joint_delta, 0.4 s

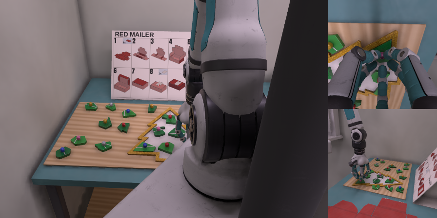R joints 51 22 140 0 18 -122, 272 -259 835, 0 -1 -100, 32 95 0, 21, tips 0 -18 147, 17 -6 147, 11 15 147, -11 15 147, -18 -5 147. Torso joints 678. Base. Camera -73 354 1412, 51 -67 -55, -80 -60 0

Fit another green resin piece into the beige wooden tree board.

R449430495501576550504t500498500i503499500m502502500r499501500l499499500 B500500500
